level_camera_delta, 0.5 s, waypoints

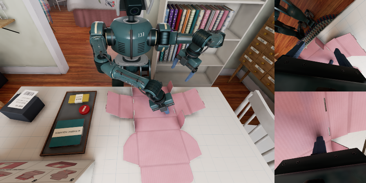R 178 568 379, 47 88 3, 88 -48 7, 0. L 254 440 553, -15 98 10, 57 16 -81, 100. Base. Camera 584, 2 74 68, 100 -3 0

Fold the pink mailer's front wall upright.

R500510500500500501501 L465542489506555496500 B500500500
